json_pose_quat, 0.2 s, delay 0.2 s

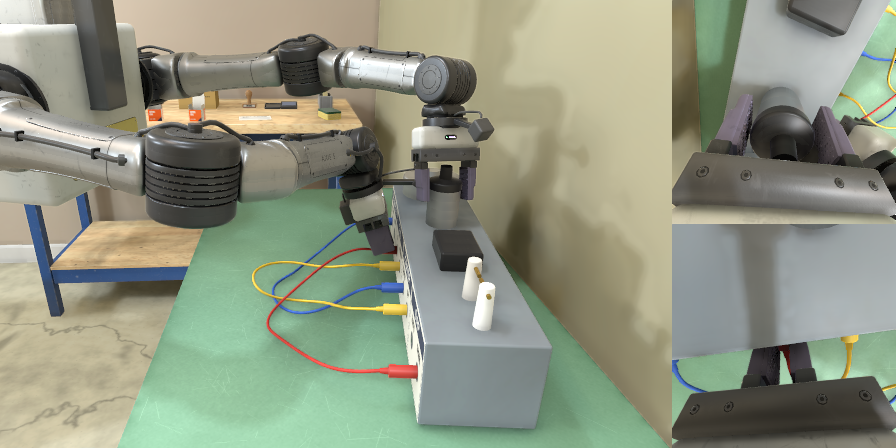R 597 -4 881, 33 5 -94, 14 -99 0, 14. L 694 -27 991, 8 -25 -97, -95 -31 0, 60. Base. Camera 660 -810 1253, -16 91 -39, 98 18 1
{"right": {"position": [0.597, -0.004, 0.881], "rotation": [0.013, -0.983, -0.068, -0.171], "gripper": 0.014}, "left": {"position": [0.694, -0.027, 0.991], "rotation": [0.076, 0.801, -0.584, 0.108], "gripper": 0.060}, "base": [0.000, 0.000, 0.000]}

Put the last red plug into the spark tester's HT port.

{"right": {"rotation": [0.014, -0.982, -0.069, -0.173], "gripper": 0.032}, "left": {"position": [0.694, -0.025, 0.991], "rotation": [0.075, 0.803, -0.581, 0.106], "gripper": 0.072}}
